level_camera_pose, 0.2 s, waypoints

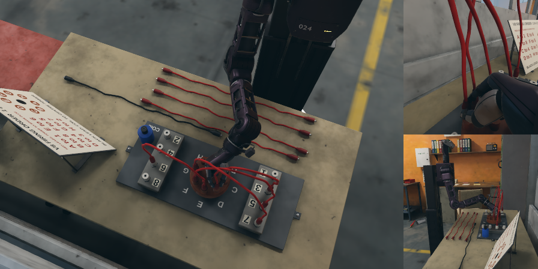R 40 1058 314, 3 72 -69, -100 -4 -8, 4, tips 13 27 104, 14 50 106, 6 38 53, -8 36 47, -18 35 43. Base. Camera 1178, 0 91 41, 100 1 0
R510765328503572431400496492004t500500500i500500500m500500500r500500500l500500500 B500500500

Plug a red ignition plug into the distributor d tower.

R510766329503572431400496492000t503526489i505474487m500499501
